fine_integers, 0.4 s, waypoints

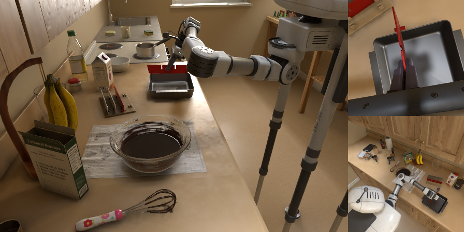R 670 -273 129, 49 -3 -87, -7 -100 0, 2. Base. Camera 757 908 559, -8 -86 -51, -99 10 -1
66974,-27262,12935,30221,-1099,7937,230,0,0,0

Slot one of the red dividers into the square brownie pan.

66110,-26187,5597,30167,-1385,7952,0,8,-14,5
